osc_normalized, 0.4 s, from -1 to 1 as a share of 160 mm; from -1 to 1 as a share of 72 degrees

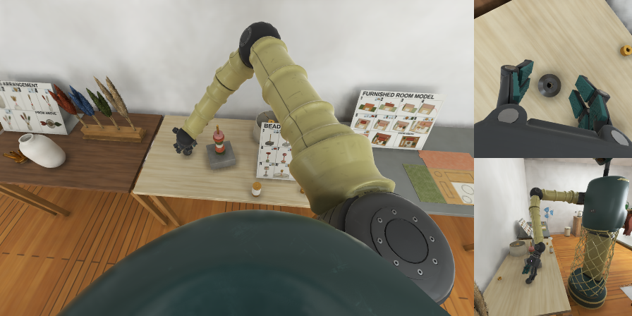R 844 -127 70, 53 1 -85, 3 -100 1, 76. Base. Head -30 55. Camera 113 -37 918, 50 -29 -82, -50 -87 0

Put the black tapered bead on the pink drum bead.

[0.038, -0.001, -0.084, 0.000, 0.000, 0.000, -0.36, 0.000, 0.000, 0.000, 0.000, 0.000]
